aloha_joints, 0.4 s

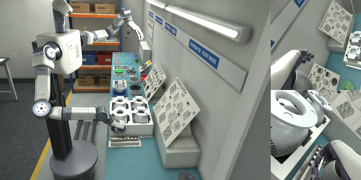R joints 19 42 -39 91 45 -42 -1, 547 -234 75, 6 3 -100, 87 49 6, 0, tips 18 35 107, 19 57 108, 6 44 70, -10 41 63, -21 40 57. L joints 80 72 -38 111 92 -95 15, 471 343 572, 0 0 -100, -93 38 0, 96, tips 15 21 118, 21 -114 119, 4 -115 121, -13 -115 117, -28 -113 96. Torso joints 862. Base. Camera 858 -1173 929, -20 86 -47, 97 24 4
[1.390, 1.257, -0.666, 1.931, 1.607, -1.653, 0.270, 1.00, 0.015, 0.021, 0.118, 0.021, -0.114, 0.119, 0.004, -0.115, 0.121, -0.013, -0.115, 0.117, -0.028, -0.113, 0.096, 0.331, 0.736, -0.682, 1.588, 0.788, -0.726, -0.012, 0.00, 0.018, 0.035, 0.107, 0.019, 0.057, 0.108, 0.006, 0.044, 0.070, -0.010, 0.041, 0.063, -0.021, 0.040, 0.057, 0.862, 0.000, 0.000, 0.000]

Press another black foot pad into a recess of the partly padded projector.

[1.390, 1.258, -0.666, 1.930, 1.608, -1.652, 0.269, 1.00, 0.015, 0.021, 0.118, 0.021, -0.115, 0.118, 0.004, -0.116, 0.120, -0.013, -0.115, 0.117, -0.028, -0.113, 0.096, 0.393, 0.811, -0.625, 1.847, 0.789, -0.964, 0.141, 0.00, 0.018, 0.037, 0.106, 0.018, 0.056, 0.107, 0.006, 0.044, 0.071, -0.010, 0.041, 0.062, -0.021, 0.040, 0.057, 0.862, 0.000, 0.000, 0.000]
